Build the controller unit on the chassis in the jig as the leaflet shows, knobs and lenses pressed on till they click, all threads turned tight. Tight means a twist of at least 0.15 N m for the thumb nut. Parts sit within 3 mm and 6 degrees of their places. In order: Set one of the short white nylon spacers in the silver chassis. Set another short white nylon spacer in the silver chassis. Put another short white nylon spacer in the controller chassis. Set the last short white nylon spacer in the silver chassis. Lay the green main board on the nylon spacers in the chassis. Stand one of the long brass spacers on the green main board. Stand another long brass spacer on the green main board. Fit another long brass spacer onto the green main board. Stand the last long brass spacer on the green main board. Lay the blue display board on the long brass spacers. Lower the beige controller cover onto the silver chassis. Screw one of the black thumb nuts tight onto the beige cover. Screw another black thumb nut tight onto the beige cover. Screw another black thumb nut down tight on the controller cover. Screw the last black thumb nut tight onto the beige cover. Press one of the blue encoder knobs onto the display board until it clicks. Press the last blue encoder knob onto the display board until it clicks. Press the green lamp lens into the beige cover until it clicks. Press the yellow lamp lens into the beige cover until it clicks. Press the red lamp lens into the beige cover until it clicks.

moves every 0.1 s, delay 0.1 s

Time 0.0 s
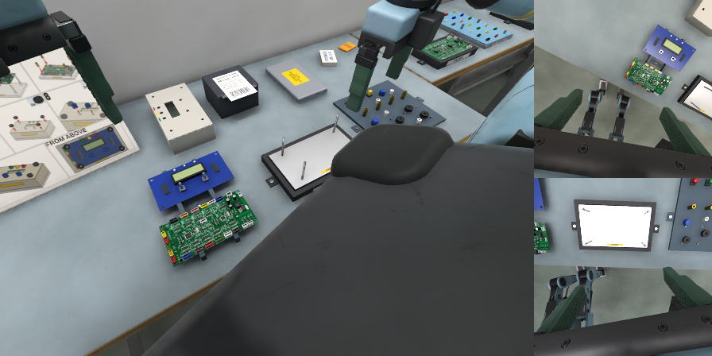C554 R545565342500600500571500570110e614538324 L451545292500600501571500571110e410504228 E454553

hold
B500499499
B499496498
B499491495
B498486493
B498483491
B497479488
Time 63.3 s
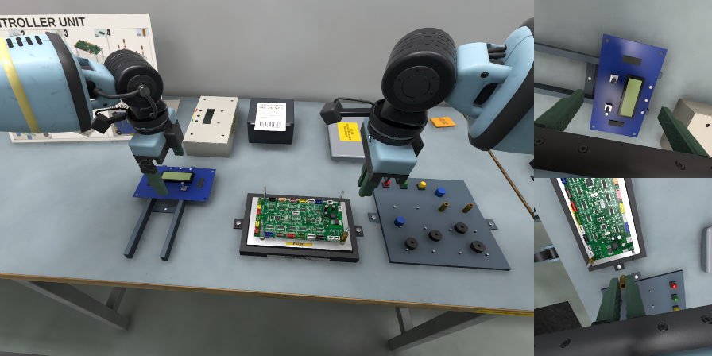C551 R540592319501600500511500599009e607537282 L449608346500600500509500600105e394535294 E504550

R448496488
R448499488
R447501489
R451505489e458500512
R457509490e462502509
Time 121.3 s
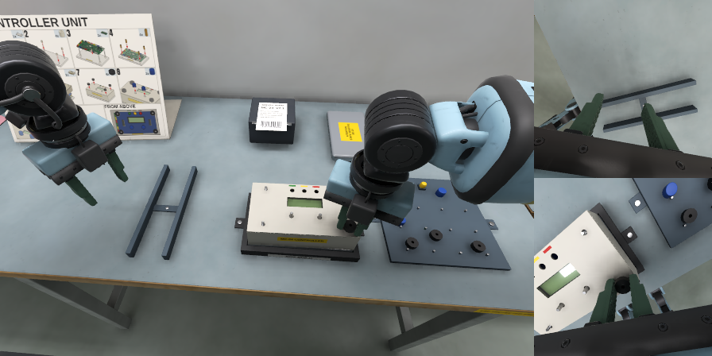C551 R536604307500600501585500447020e609545281 L427596325500600500555500583055e370532274 E504550

R500500500500553500500
R500500500500554500500e501501500
R500500500500551501500
R500500500500530500500
R500500500500510500500
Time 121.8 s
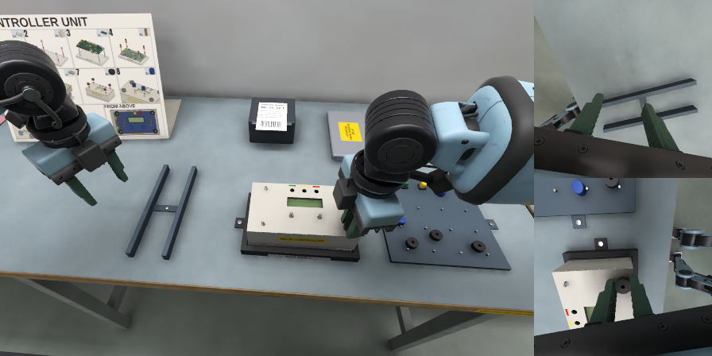C551 R536604307500600501506501400020e609545281 L427596325500600500555500583055e370532274 E504550

hold
hold
R500500500500499500510
R500500500500495500508
R500500500500476500500
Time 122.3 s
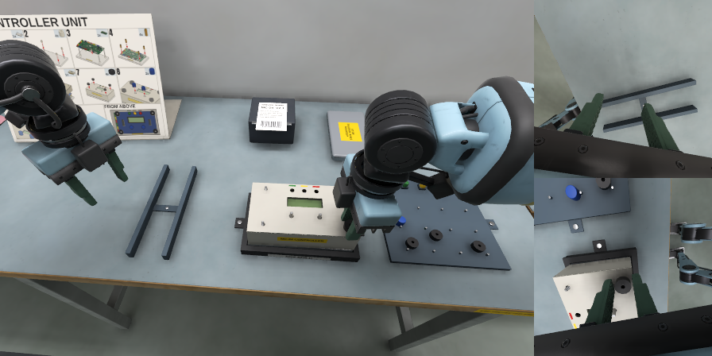C551 R536604307500600501504501400030e609545281 L427596325500600500555500583055e370532274 E504550

R500500500500456500500e500496500
R500500500500448500500
R500500500501447500500
R500500500500446500500e500498500
R500499500500446499500
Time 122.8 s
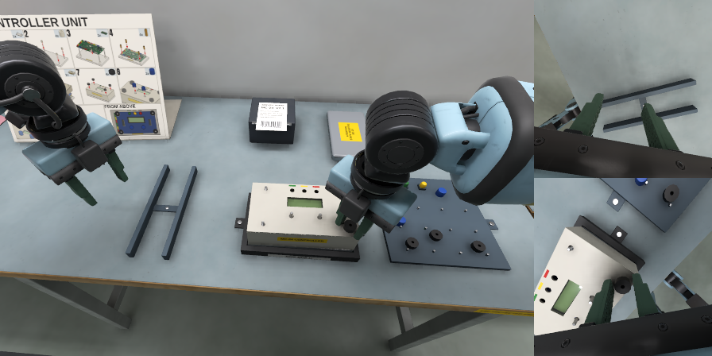C551 R536604307500600501578501438028e609545281 L427596325500600500555500583055e370532274 E504550

R500500500501447499500
R500501499500447500500e500498500
R500500500500447500500
R500499501500446499500
R500500500500447499500e498498501
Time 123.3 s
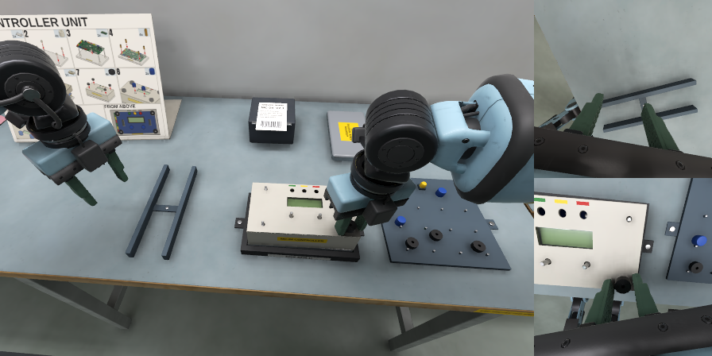C551 R536604307500600501594500534028e609543281 L427596325500600500555500583055e370532274 E504550

R500500500500446500500
R500500500500446500500
R500501500500446499500e499498501
R500500500500446499500
R500499500500446500500
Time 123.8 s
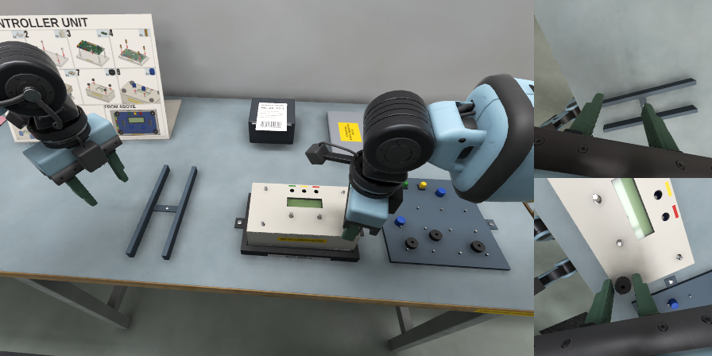C551 R536604307501600500519500598028e609543281 L427596325500600500555500583055e370532274 E504550

R500500500500447500500e500498500
R500500500501447499500
R500500500501446500500
R500500500500445500500e502498499
R500500500500446499500
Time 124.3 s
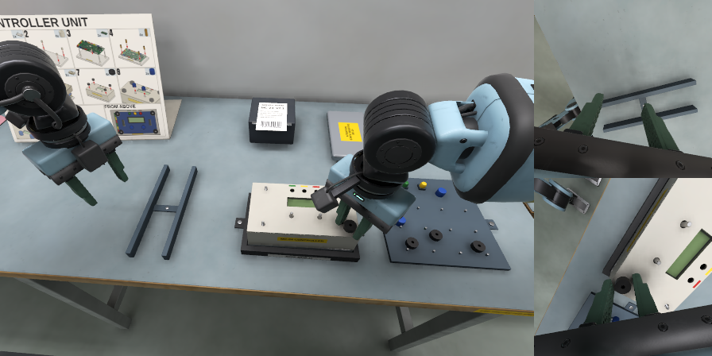C551 R536604307501600501420500560028e609542281 L427596325500600500555500583055e370532274 E504550

R500500500500446499500
R500500500500446500500e502498499
R500500500500447500500
R500500500500446500500
R500500500500446500500e499498500
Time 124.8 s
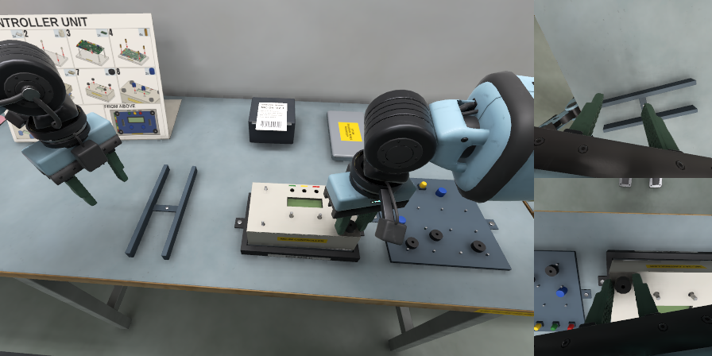C551 R536604307501600501404501472028e609541281 L427596325500600500555500583055e370532274 E504550

R500500500500447499500
R500500500501451500483
R500500500500470500500
R500500500500494500500
R500500500500522500500e500498500
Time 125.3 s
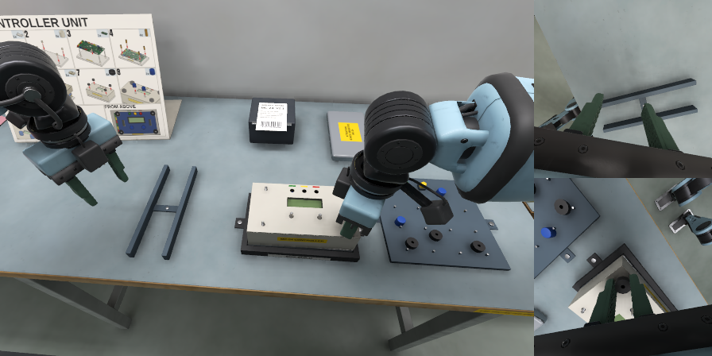C551 R536604307500600501449501414020e609542281 L427596325500600500555500583055e370532274 E504550

R500500500500544500500
R500500500500552500500
R500500500500554501500e500500500
R500500500500554501500
R500500500500554500500
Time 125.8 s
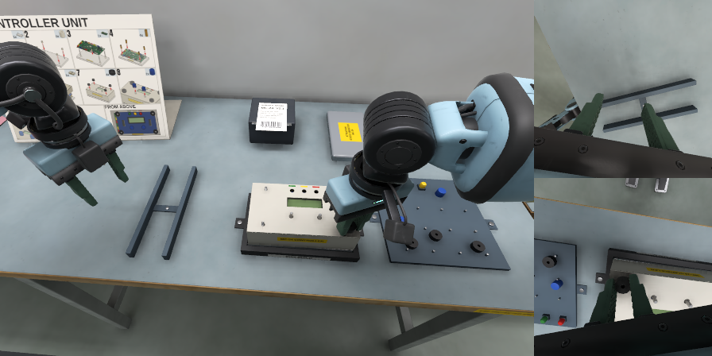C551 R536604307501600501402501480020e609542281 L427596325500600500555500583055e370532274 E504550

R500500500500554501500e500500500
R500500500500553501500
R500500500499554501500
R500500500499554501500e500501500
R500500500500554501500
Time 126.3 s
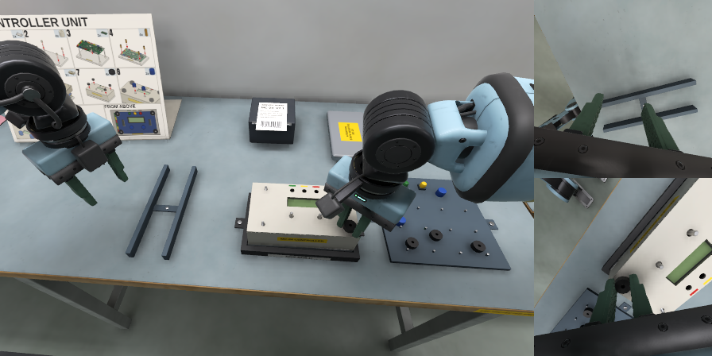C551 R536604307501600501432500573020e609542281 L427596325500600500555500583055e370532274 E504550

R500500500500554500500
R500500500500553501500e501500499
R500500500500553501500
R500500500500553500500
R500500500500554500500
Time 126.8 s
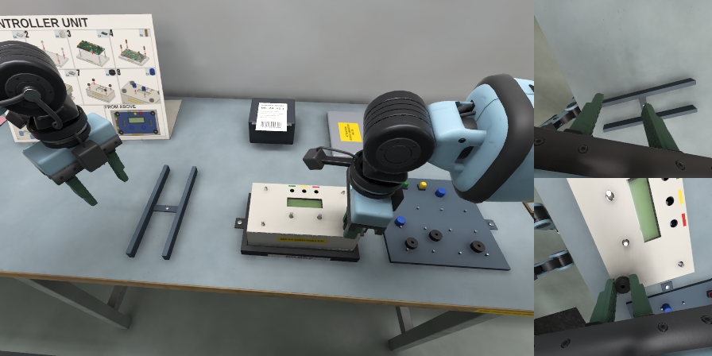C551 R536604307501600500527500596020e609543281 L427596325500600500555500583055e370532274 E504550

R500500500500554501500e502499499
R500500500500554501500
R500499500500554500500
R500499500500554500500
R500499500500553501500e501500499
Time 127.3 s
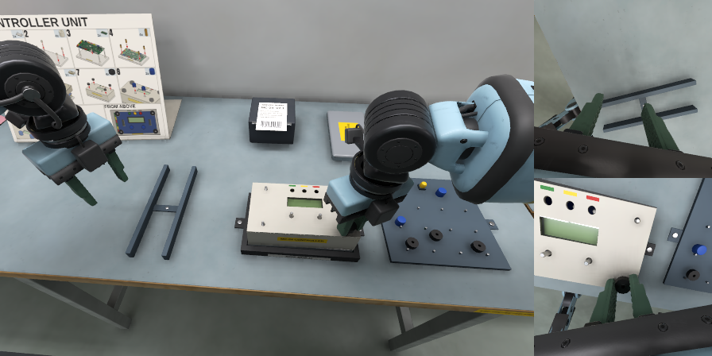C551 R536604307501600501596499527020e609544281 L427596325500600500555500583055e370532274 E504550

R500499500500554501500
R500499500500554501500
R500499500500554501500e500500500
R500499500500554501500
R500499500500553501500
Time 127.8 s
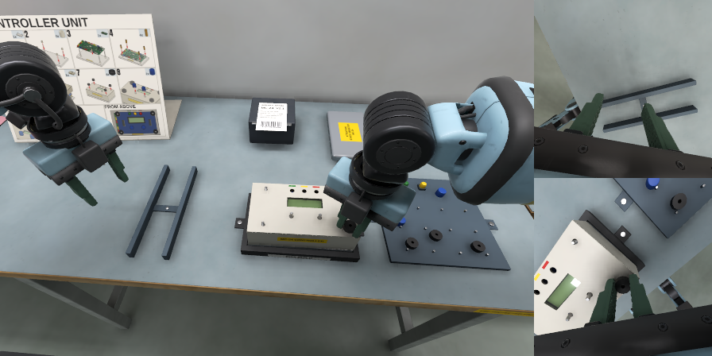C551 R536604307501600501573500431020e609544281 L427596325500600500555500583055e370532274 E504550

R500499500500554501500e502501499
R500499500500550501500
R500499500501531501500
R500499500501511501500
hold
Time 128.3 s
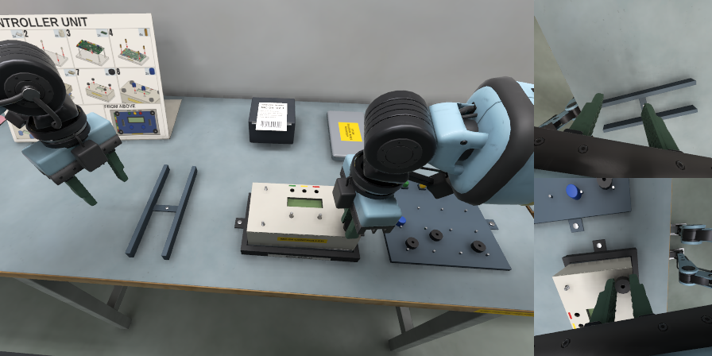C551 R536604307500600501503501400020e609545281 L427596325500600500555500583055e370532273 E504550

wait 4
R500498500
hold
hold
R500498500500499500510
R500498500500494500509
R500498500501476500500
R500498500501457500500e499495500
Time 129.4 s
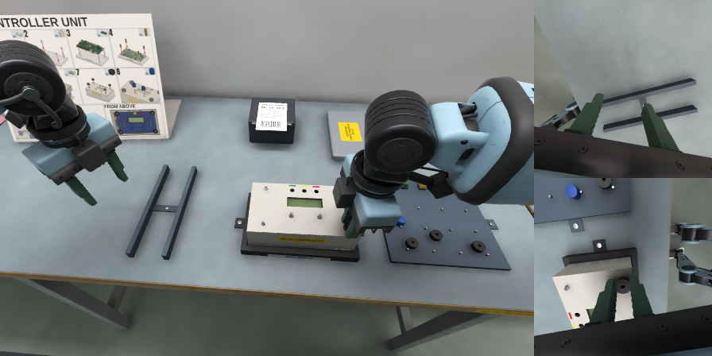C551 R536604307500600501506501400020e609545281 L427596325500600500555500583055e370532273 E504550

R500498500500448499500
R500499499500446499500
R500501499500447500500e500499500
R500501500500446500500
R500500500500446500500
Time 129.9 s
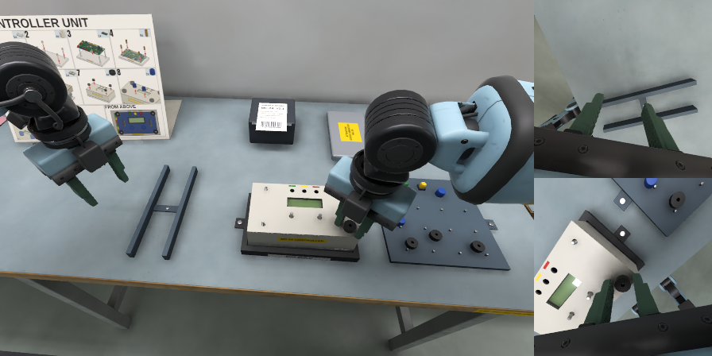C551 R536604307500600501584500445029e609544281 L427596325500600500555500583055e370532274 E504550

R500500500500446499500e499497501
R500500500500447499500
R500500500500447500500
R500500500500447500500e500498500
R500500500500446500500
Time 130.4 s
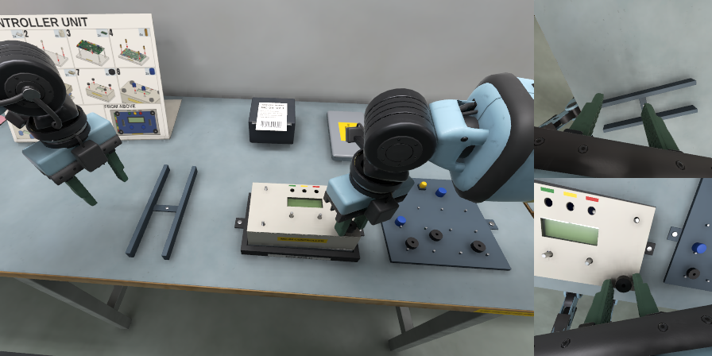C551 R536603307500600500590500544029e609544281 L427596325500600500555500583055e370532274 E504550

R500500500500446499500
R500500500500447499500e501498500
R500500500500447500500
R500500500500446500500e500497500
R500500500501447500500
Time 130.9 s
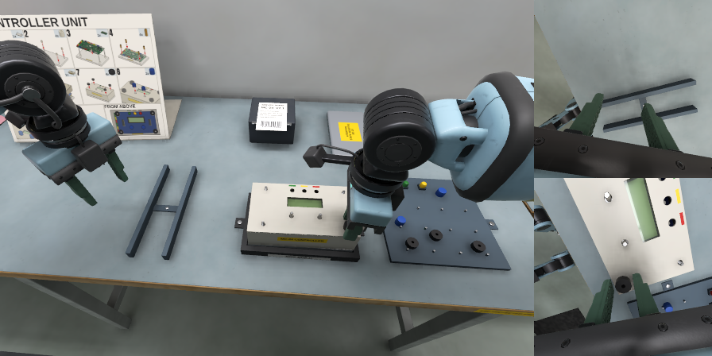C551 R536603307501600500509500600029e609543281 L427596325500600500555500583055e370532274 E504550

R500500500501447500500
R501500500500446499500e500498500
R500500500500447499500
R499500500500446500500
R500500500500447500500e500498500
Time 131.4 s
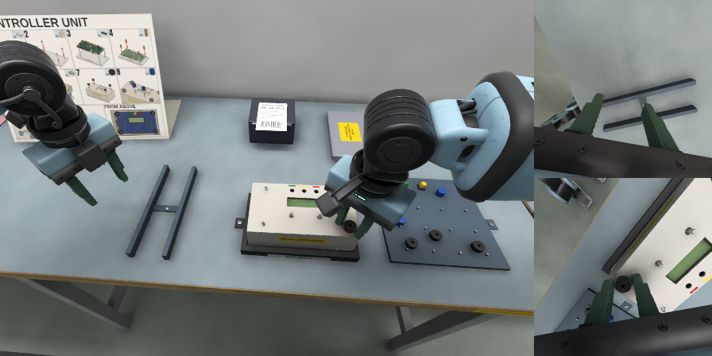C551 R536604307501600501420500560029e609542281 L427596325500600500555500583055e370532274 E504550

R501500501501446500500
R500500500501446499500
R500500500500446499500e500498500
R500500500500446500500
R500500500500447500500
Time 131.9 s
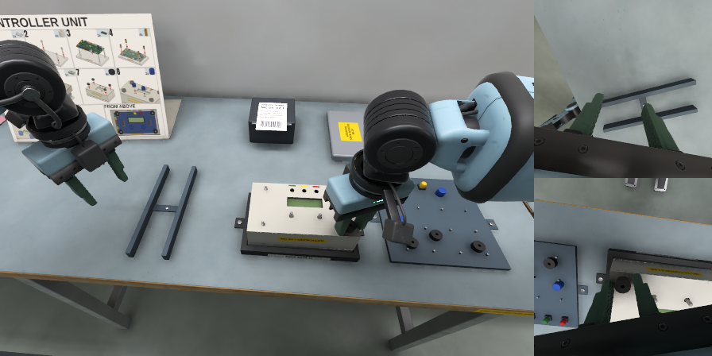C551 R536604307501600501408501462029e609542281 L427596325500600500555500583055e370532274 E504550

R500500500500451499482e501498500
R500500500500470500500
R500500500500495500500
R500500500500523500500
R500500500500544500500
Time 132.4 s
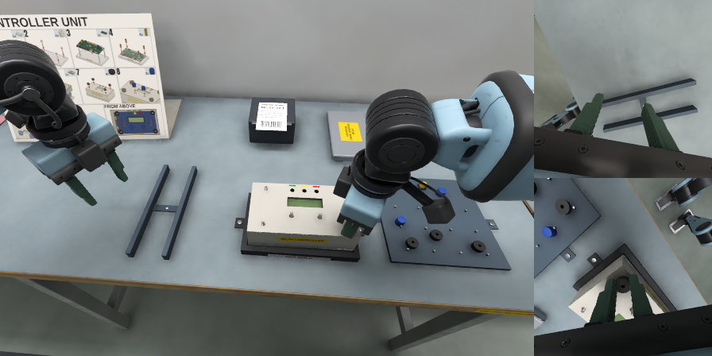C551 R536603307500600501449501414020e609541281 L427596325500600500555500583055e370532274 E504550

R500500500500552500500e498499501
R500500500500553501500
R500500500500554501500
R500500500500553501500e500500500
R500500500500554501500
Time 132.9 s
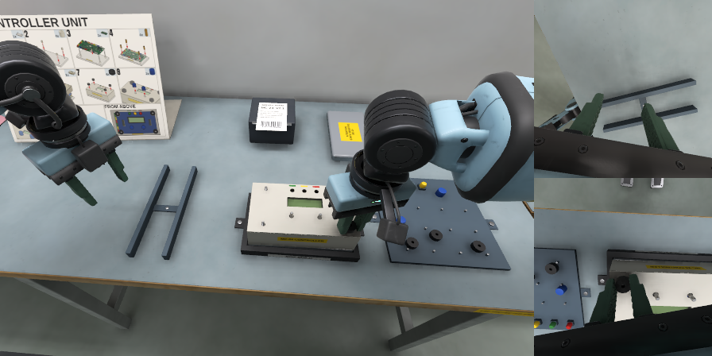C551 R536604307501600501401501490020e609542281 L427596325500600500555500583055e370532274 E504550

R500500500500554501500
R500500500500554501500e499500500
R500500500500554501500
R500500500500553501500
R500500500500553501500e502501499
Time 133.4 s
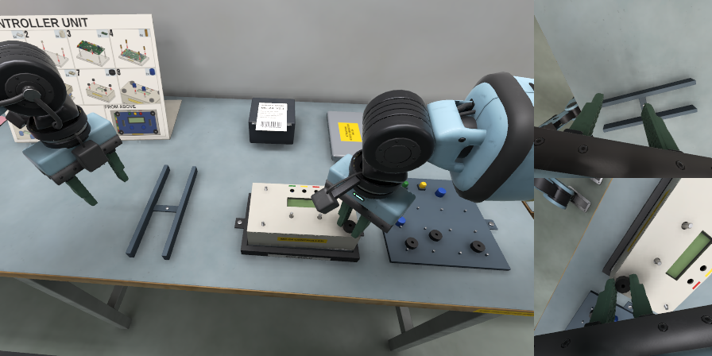C551 R536604307501600501440500580020e609542281 L427596325500600500555500583055e370532274 E504550

R500500500500553501500
R500500500500554501500
R500500500500554501500e499500500
R500500500500554500500
R500500500500553500500
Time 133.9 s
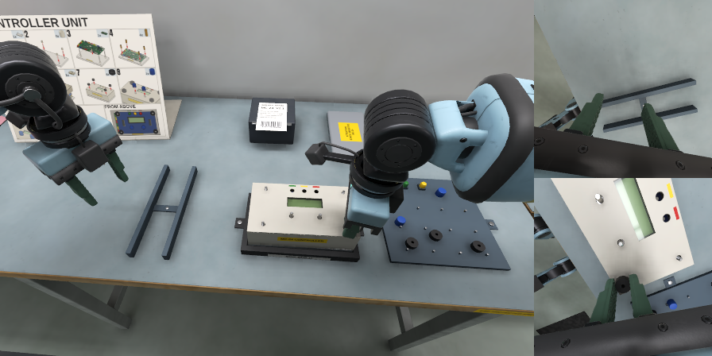C551 R536604307501600501537499593020e609543281 L427596325500600500555500583055e370532274 E504550

R500500500500553501500e502501499
R500500499500554501500
R500500499500553501500
R500500500500553501500e502500499
R500500500500555501500
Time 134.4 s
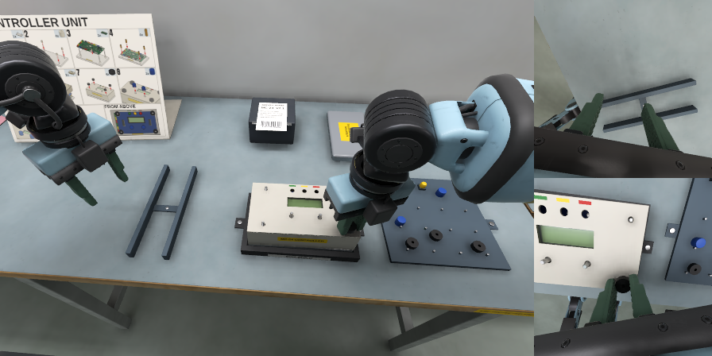C551 R536604307501600501598499517020e609544281 L427596325500600500555500583055e370532274 E504550

R500500500500554501500
R500499500500554501500
R500499500500554501500e501500499
R500499500500554501500
R500499500501554501500
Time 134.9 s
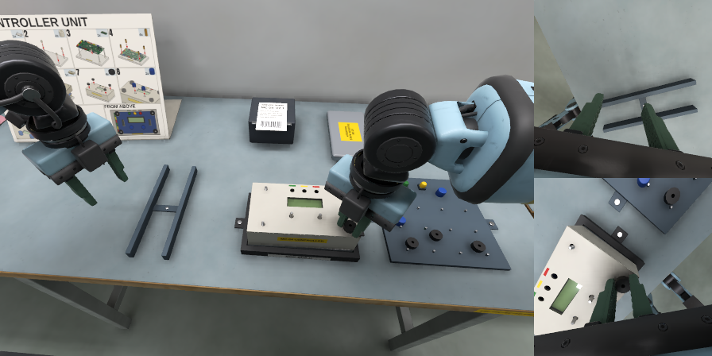C551 R536604307501600500565500424020e609545281 L427596325500600500555500583055e370532274 E504550

R500499500501549501500e502500499
R500499500500530501500
R500499500500511500500
hold
hold
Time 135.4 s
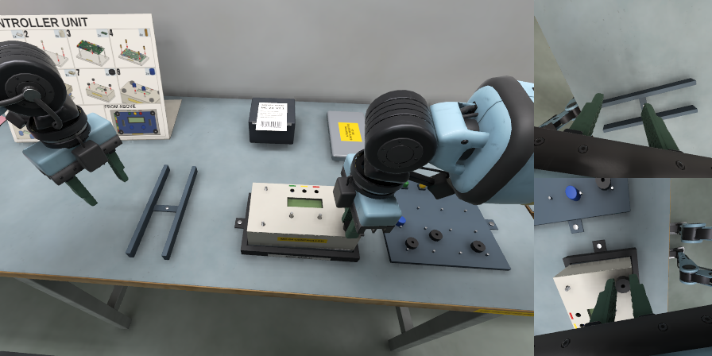C551 R536604307500600501502501400020e609545281 L427596325500600500555500583055e370532274 E504550

R500499500500498500510
R500499500500494500509
R500499500501476500500
R500499500500456500500
R500500499500448499500e501496500
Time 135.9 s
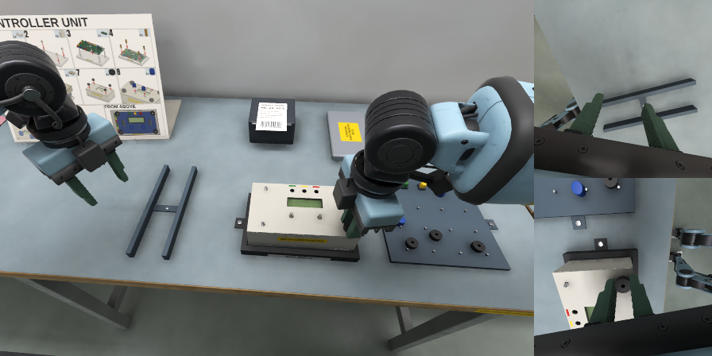C551 R536603307500600501528501404029e609545281 L427596325500600500555500583055e370532274 E504550

R500501500500447499500
R499500500500446500500
R499500500500447500500e500498500
R500500500500446500500
R500500500500446499500
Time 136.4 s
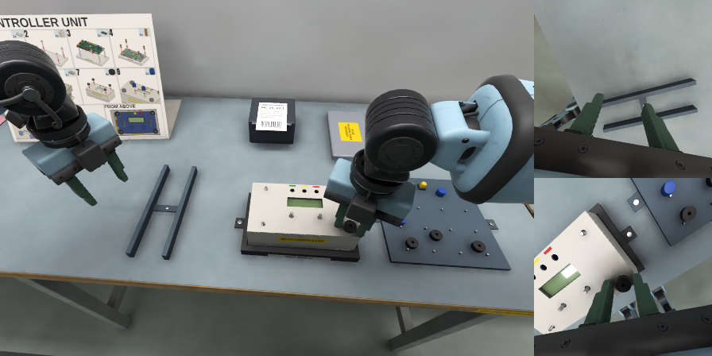C551 R536604307500600501593500463029e609544281 L427596325500600500555500583055e370532274 E504550

R500501500500446499500e501498500
R500500500500446500500
R500500500500447500500
R501500500500446499500e501498500
R500500500500446499500
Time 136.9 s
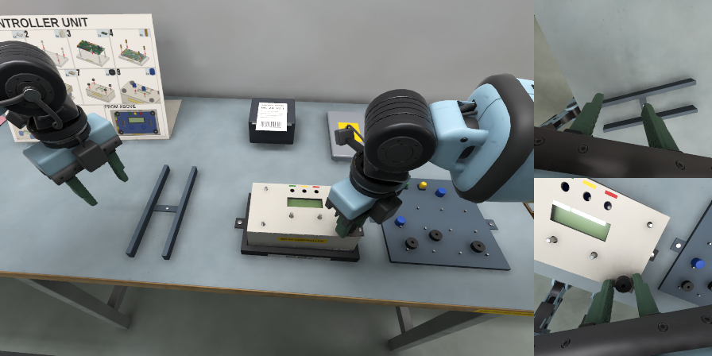C551 R536604307500600500579500561029e609544281 L427596325500600500555500583055e370532274 E504550

R500500500500447500500
R500500500500447500500e500497500
R500500500501446500500
R500499500501446499500
R500500500500447499500e498498501
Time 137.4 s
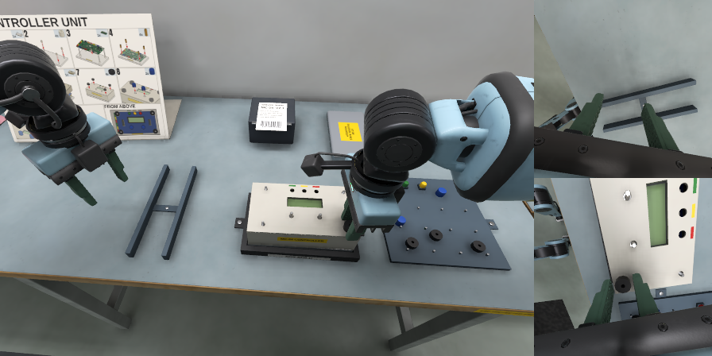C551 R536603307500600501489499599029e609542281 L427596325500600500555500583055e370532274 E504550

R500500500500447500500
R500500500500447500500
R500500500500446499500e501498500
R500500500500446499500
R500500500500447500500
